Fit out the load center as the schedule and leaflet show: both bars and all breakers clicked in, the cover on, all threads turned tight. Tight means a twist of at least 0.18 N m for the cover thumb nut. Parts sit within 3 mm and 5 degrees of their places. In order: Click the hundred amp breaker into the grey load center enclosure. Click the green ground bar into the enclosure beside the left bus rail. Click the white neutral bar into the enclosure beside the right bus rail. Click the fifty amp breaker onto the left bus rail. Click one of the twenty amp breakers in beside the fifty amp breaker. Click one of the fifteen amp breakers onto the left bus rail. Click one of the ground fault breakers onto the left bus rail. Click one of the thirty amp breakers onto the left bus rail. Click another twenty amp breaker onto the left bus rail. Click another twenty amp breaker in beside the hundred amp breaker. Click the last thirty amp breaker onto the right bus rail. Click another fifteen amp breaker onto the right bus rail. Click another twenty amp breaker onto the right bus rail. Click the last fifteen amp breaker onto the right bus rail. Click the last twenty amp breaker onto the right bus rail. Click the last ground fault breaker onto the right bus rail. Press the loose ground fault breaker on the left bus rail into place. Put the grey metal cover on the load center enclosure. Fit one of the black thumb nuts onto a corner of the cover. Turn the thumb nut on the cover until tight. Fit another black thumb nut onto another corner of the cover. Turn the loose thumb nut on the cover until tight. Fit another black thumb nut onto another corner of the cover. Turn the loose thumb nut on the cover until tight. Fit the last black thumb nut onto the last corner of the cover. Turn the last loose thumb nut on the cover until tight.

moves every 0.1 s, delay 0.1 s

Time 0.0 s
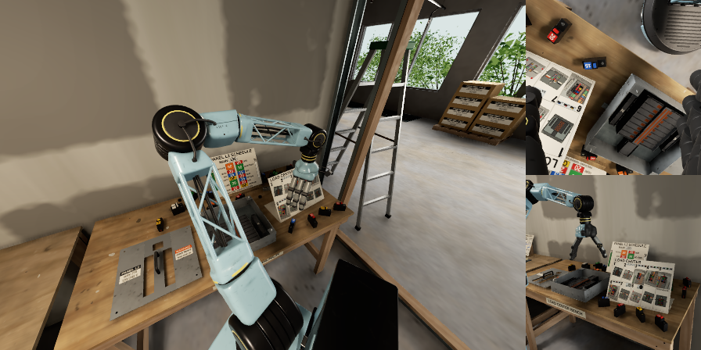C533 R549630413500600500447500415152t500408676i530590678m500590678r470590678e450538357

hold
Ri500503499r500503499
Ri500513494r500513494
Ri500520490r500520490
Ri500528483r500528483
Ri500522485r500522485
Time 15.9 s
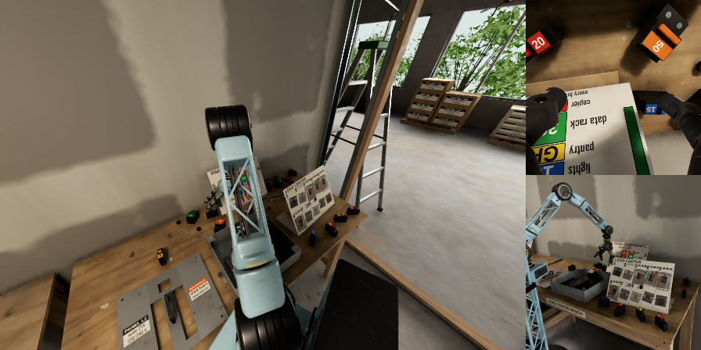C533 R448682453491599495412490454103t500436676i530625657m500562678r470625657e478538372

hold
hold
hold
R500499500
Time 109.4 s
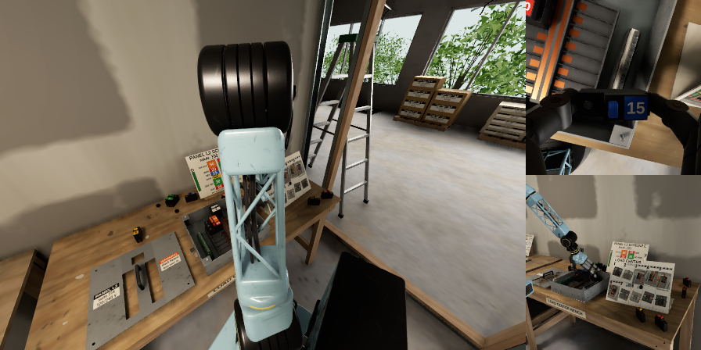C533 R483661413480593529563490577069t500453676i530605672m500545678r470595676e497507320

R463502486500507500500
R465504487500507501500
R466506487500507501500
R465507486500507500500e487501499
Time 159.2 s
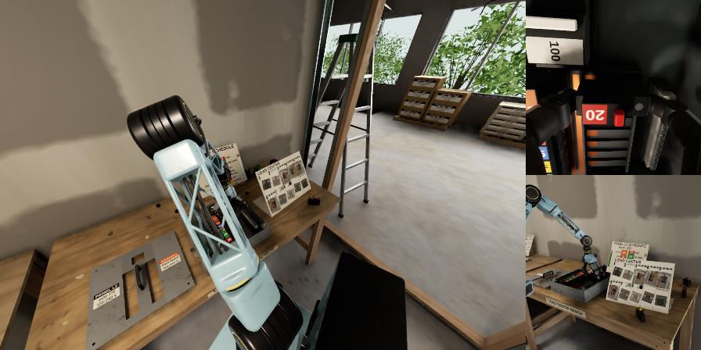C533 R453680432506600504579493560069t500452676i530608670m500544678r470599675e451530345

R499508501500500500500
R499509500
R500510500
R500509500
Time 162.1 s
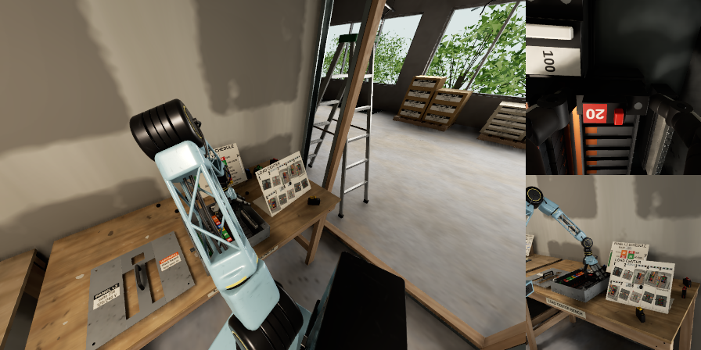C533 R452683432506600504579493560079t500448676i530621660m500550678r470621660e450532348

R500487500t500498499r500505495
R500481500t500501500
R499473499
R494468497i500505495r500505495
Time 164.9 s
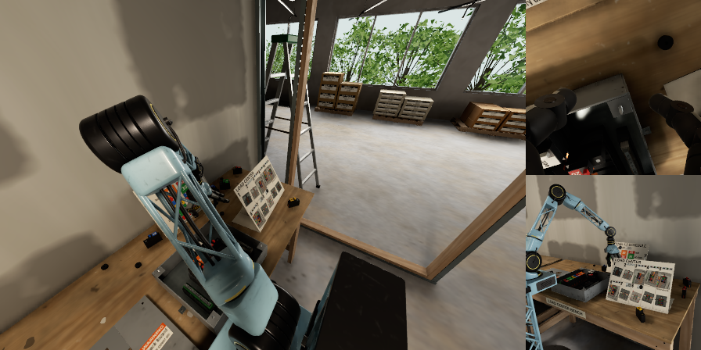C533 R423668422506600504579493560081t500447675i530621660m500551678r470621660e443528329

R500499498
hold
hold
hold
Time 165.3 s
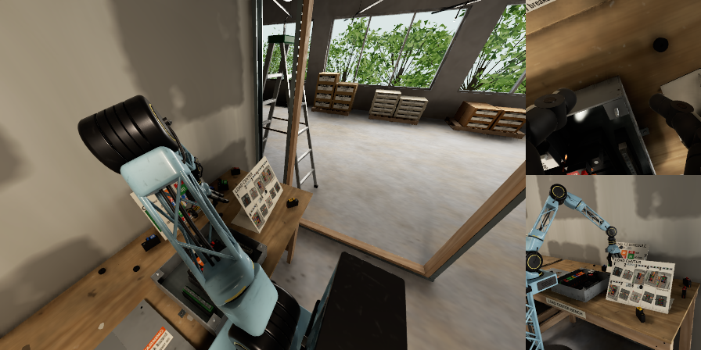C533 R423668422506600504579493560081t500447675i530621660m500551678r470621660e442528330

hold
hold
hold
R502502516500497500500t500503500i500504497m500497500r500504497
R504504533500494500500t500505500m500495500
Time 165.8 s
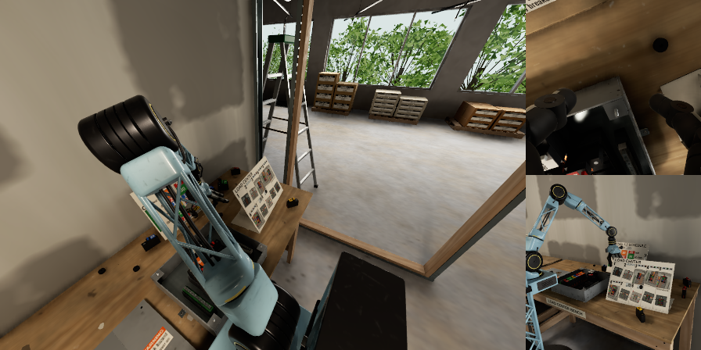C533 R423668422506600504579493560081t500447675i530621660m500551678r470621660e442528330

R505507551499488501500
R506508559499482501500t500505500m500495500
R508507564499478501500t500505500m500495500
R508508565499476502500t500503500
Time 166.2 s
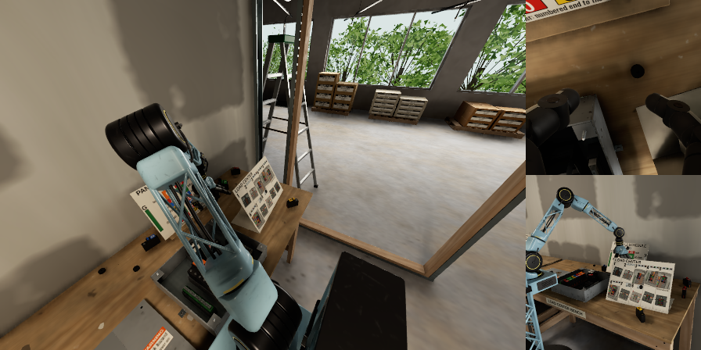C533 R425670440505600504569494572072t500451675i530624657m500546678r470624657e442535344

R507508565499474502500t500512499i500496503m500483497r500496503
R507508566500472502500t500502500i500500499m500499500r500500499
R506508566500472502500i500501499r500501499
R507508565499473501500
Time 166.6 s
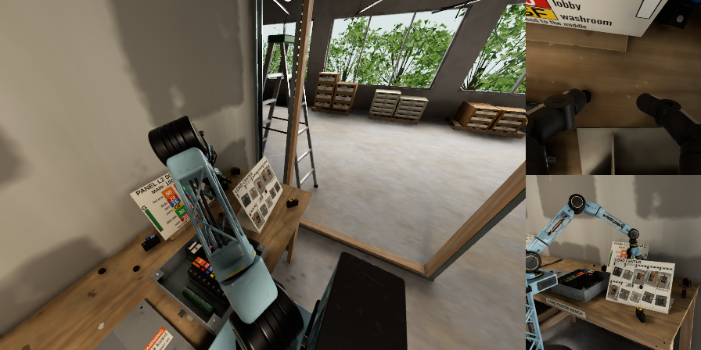C533 R427673466502600502538497592053t500459675i530622659m500535676r470622659e447547365

R507508562499475501500
R506508559500477501500
R505506552500481501500
R504505544500485501500
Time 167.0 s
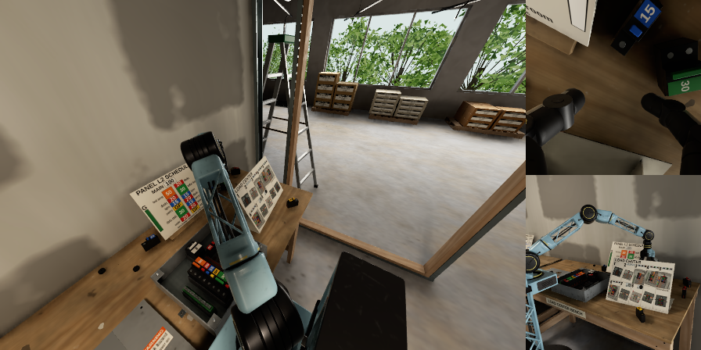C533 R430676491501600501503499600062t500456675i530625657m500542678r470625657e454566385

R503505539500487501500
R503506535501489501500
R502510530501492501500
R502510521500495500500
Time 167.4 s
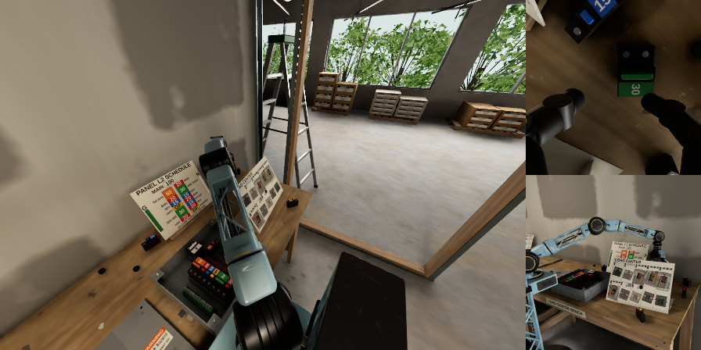C533 R432678508500600500483500599062t500456675i530625657m500542678r470625657e459586398

R501506510
hold
R499498499501500501500
hold
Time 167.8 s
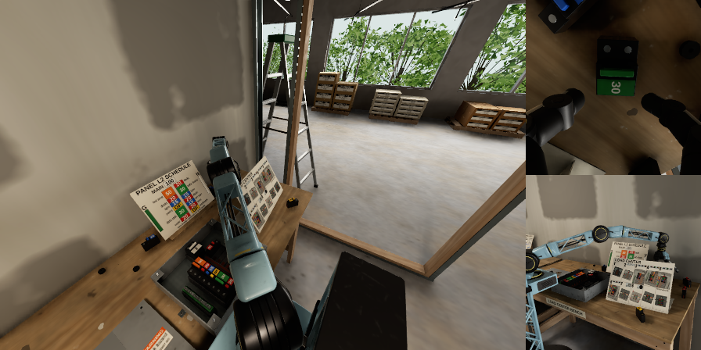C533 R433681513501600499479501598063t500456675i530625657m500542678r470625657e462597403

hold
R493504500
R487509499500499500500
R486515499
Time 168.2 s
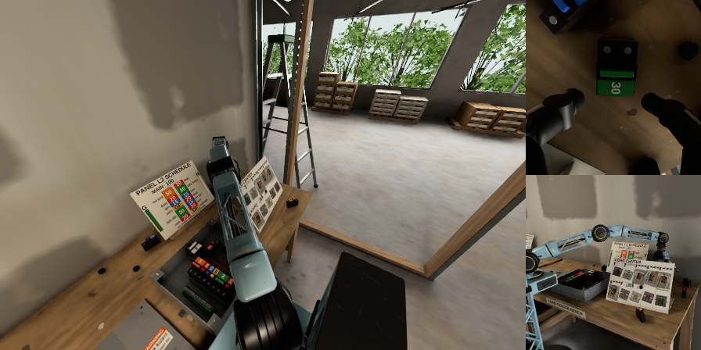C533 R432681514500600500479500598063t500456675i530625657m500542678r470625657e461596403

R489518499
R495521500
R498523500
R500520500
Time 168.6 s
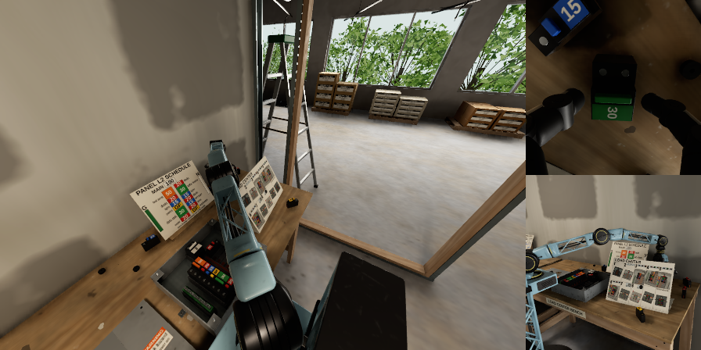C533 R427688513500600500478500597063t500456675i530625657m500542678r470625657e459602403

R500514500
R500506500
hold
R500500500
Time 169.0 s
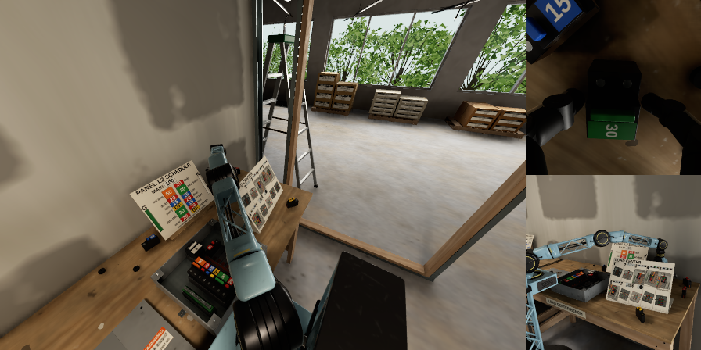C533 R427695513500600500478500597063t500456675i530625657m500542678r470625657e459605404

hold
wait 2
R499499500
hold
hold
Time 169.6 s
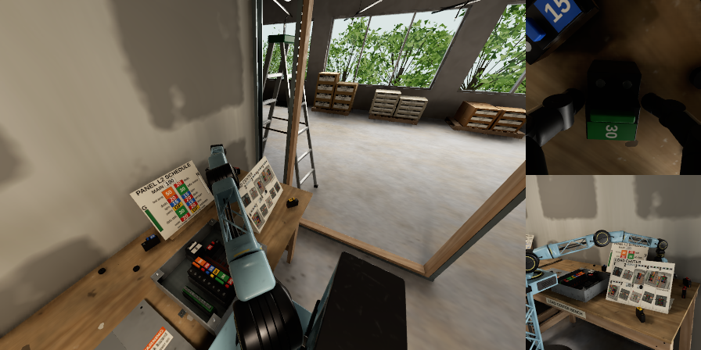C533 R427695513500600500478500597063t500456675i530625657m500542678r470625657e459605404

R500500500
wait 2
Rt500503500m500497500
Rt500506500m500493500
Rt500510500m500490500
Rt500511500m500489500
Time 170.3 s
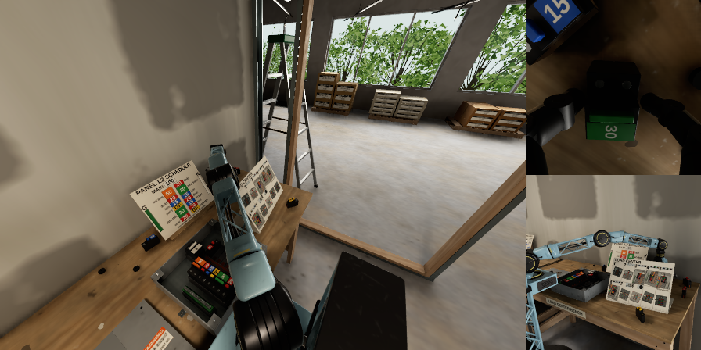C533 R427695513500600500478500597058t500458676i530625657m500540678r470625657e459606404

Rt500511500m500489500
Rt500503499i500499501m500494498r500499501
Rt500513496i500494505m500478493r500494505
Rt500522492i500493506m500464485r500493506
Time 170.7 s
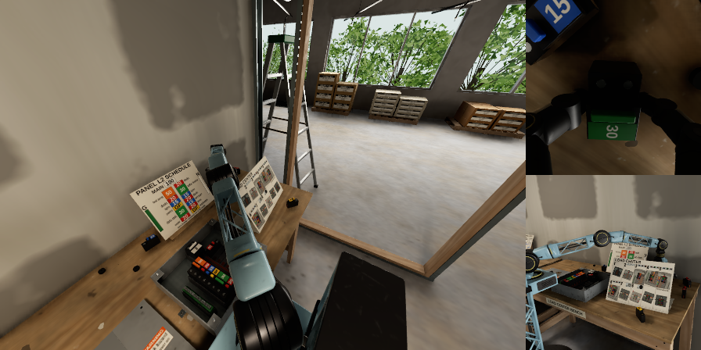C533 R427695513500600500478500597046t500464676i530624657m500533678r470624657e459605404

Rt500525491i500492506m500461484r500492506
Rt500527491i500492506m500460483r500492506
Ri500492506r500492506
Ri500492505r500492505
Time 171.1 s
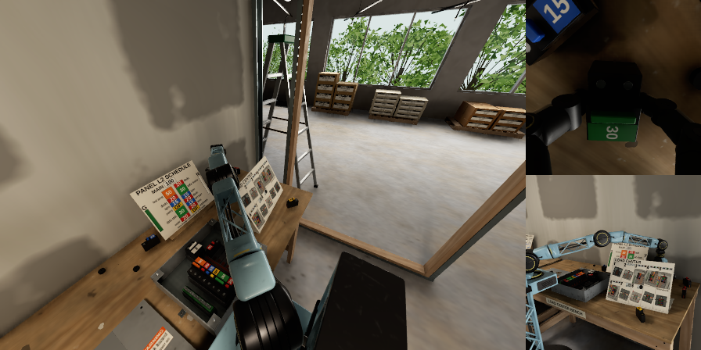C533 R427695513500600500478500597043t500465675i530615665m500532677r470615665e459606404

Ri500492505r500492505
R502495496i500492505r500492505
R505489489i500492505r500492505
R509485481i500492505r500492505
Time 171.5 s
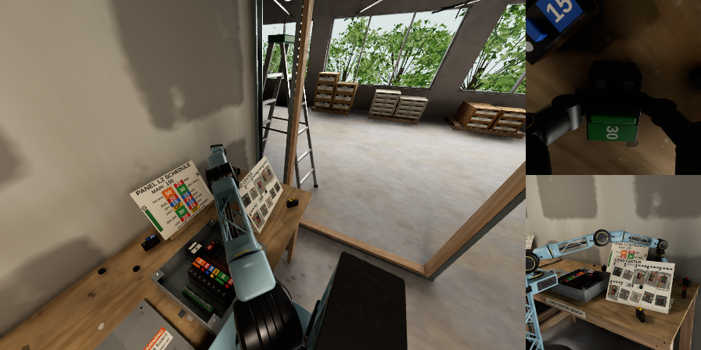C533 R428694512500600500478500597043t500465675i530605671m500532677r470605671e459604403

R512489473i500492504r500492504
R513494469
R514496466
R517495461i500497501r500497501
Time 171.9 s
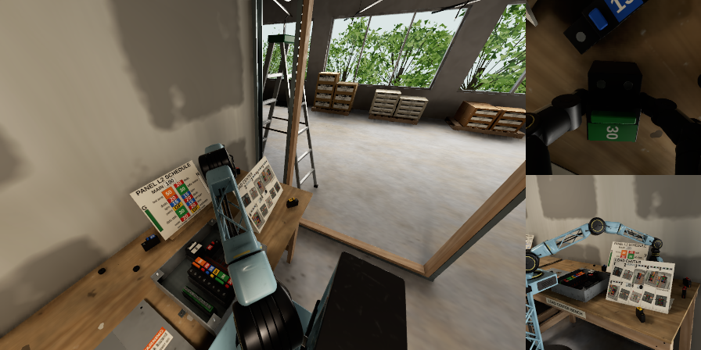C533 R432691502500600500478500597043t500465675i530597676m500532677r470597676e458584397

R520496456e499453474
R521496452
R522496450
R520499457
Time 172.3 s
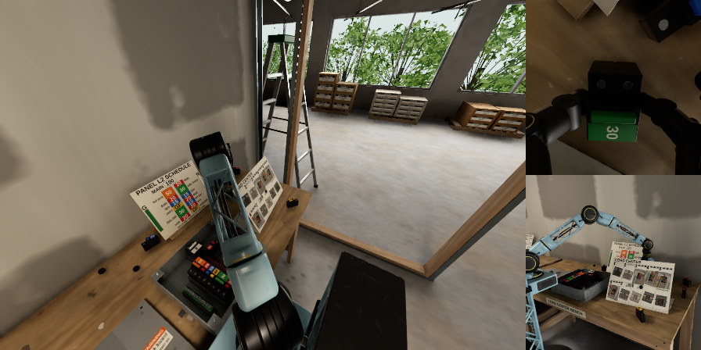C533 R440690484499600501478499597043t500465675i530594676m500532677r470594676e459564386

R515503469
R507508483
R503510494
R500509499
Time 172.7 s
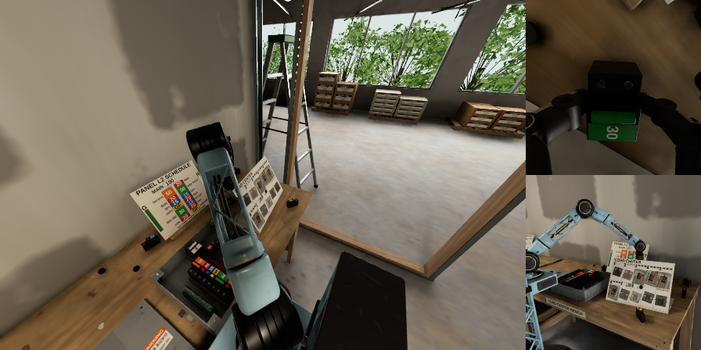C533 R445692472500600501478499597043t500465675i530594676m500532677r470594676e460554380

R500508501
R500506500
hold
hold
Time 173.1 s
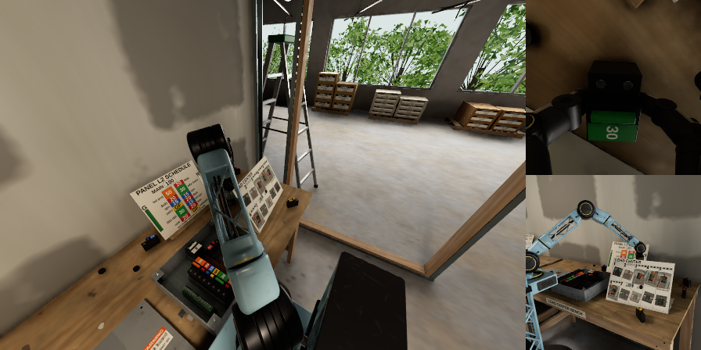C533 R445695473500600500478500597043t500465675i530594676m500532677r470594676e460556381

Rt500519495m500471490
Rt500506499m500491498
R500500500t500499500m500500501
R500499500m500501500
R500498500t500499500
R500497501
R500491502t500497500m500502500
R500484503t500493500i500511494m500507500r500511494
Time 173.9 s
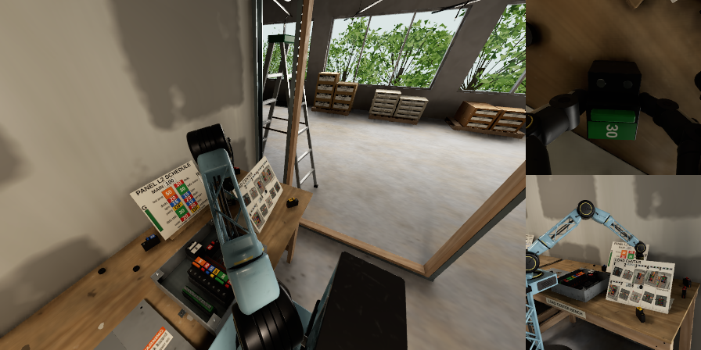C533 R445694473500600500478500597048t500463676i530594676m500535678r470594676e460556381

R499472502500499500500t500488500i500517491m500511500r500517491
R499465501500494500500t500486500i500517491m500512500r500517491
R500468500501477501500t500487500i500516490m500512500r500516490
R501478499502461501500t500488500i500514490m500512500r500514490
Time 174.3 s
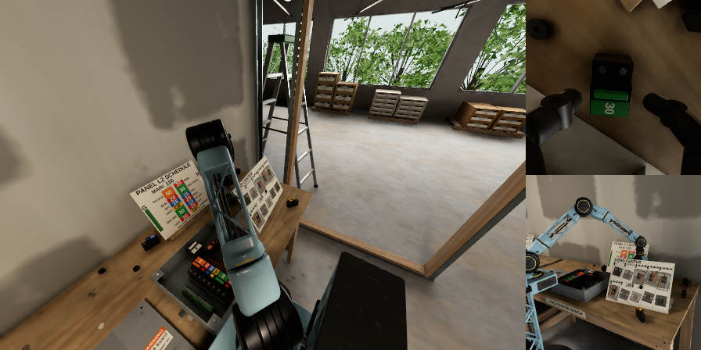C533 R445683473500600500471500596071t500451676i530611668m500545678r470611668e461551378

R501484500502452501500t500489500i500511491m500512500r500511491
R500486500501451501500t500489500i500507494m500512500r500507494
R501488499501452501500
R502491499501453502500i500504496r500504496
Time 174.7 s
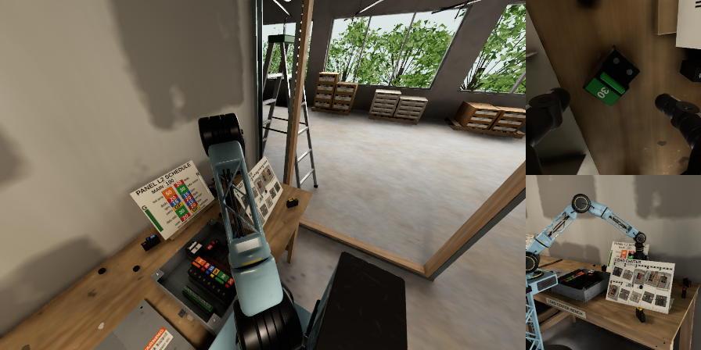C533 R445676473498600502418497557098t500439676i530621660m500560678r470621660e471545377

R503498499500453502500
R504508499500454502500
R503516500500463502500i500503497r500503497
R501516499500475502500
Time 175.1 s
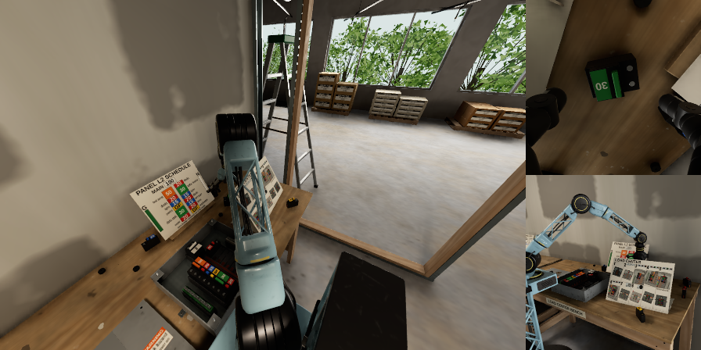C533 R446677473494600500400494494103t500436676i530622660m500562678r470622660e481545379

R500511499500487501500
R500505500500495500500
R500501500500499500500i500503497r500503497
hold
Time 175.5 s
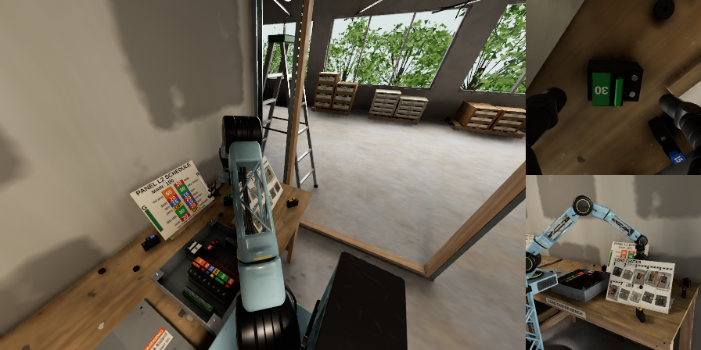C533 R447680473494600499403493477103t500436676i530621660m500562678r470621660e485548383

Rt500501500i500504496m500499500r500504496
R499508500t500505500m500495500
R498519500
R498526500499501500500m500495500
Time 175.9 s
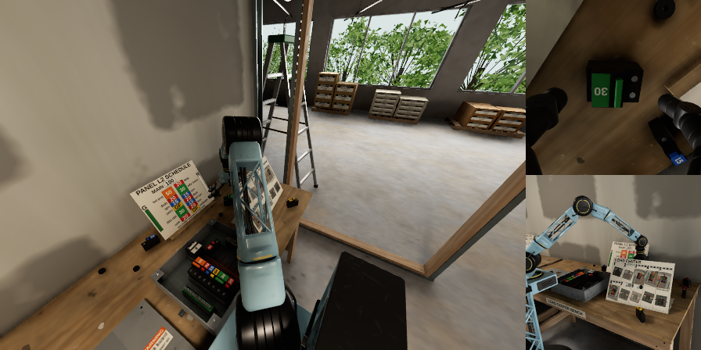C533 R446682473493600499403493477099t500438676i530620661m500560678r470620661e485548383

R498527501m500495500
R498521500t500502500
R498515500t500502500m500497500
R499508499t500503500
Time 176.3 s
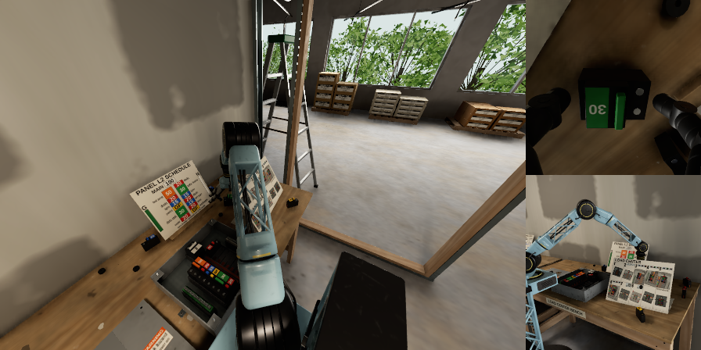C533 R446692473493600498403493478091t500440676i530620661m500555678r470620661e483554387

R500503500t500503500
Rt500503500i500504497m500492500r500504497
Rt500499500i500505496m500499500r500505496
Rt500502500
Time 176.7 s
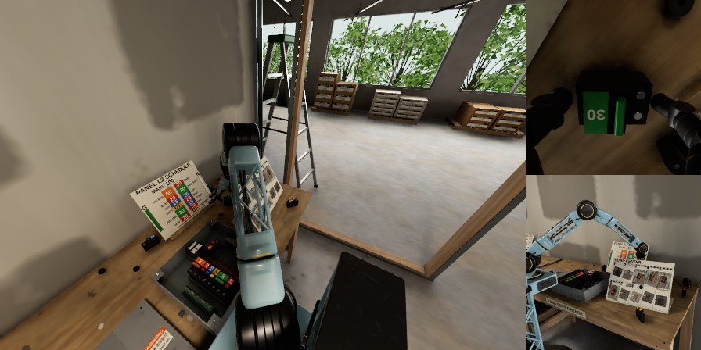C533 R446694473493600498403493478084t500443676i530622660m500551678r470622660e483555388

Rt500505500m500499500
Rt500509500m500494500
Rt500511500m500490500
Rt500512500m500489500
Rt500507500m500501500
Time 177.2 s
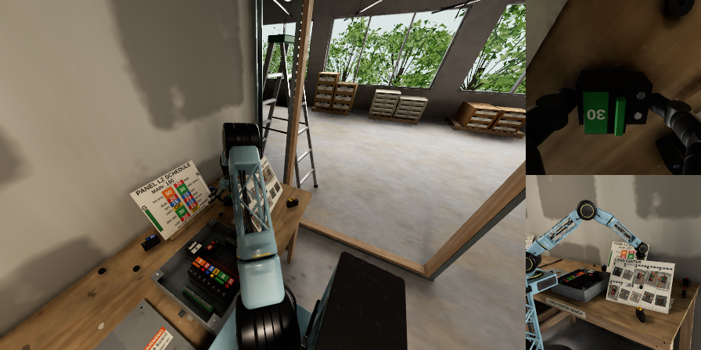C533 R446694473493600498403493478074t500450676i530623658m500547678r470623658e483555388

Rt500508499i500499500m500485498r500499500
Rt500518497i500496503m500469493r500496503
Rt500527494i500493506m500455487r500493506
Ri500493505r500493505
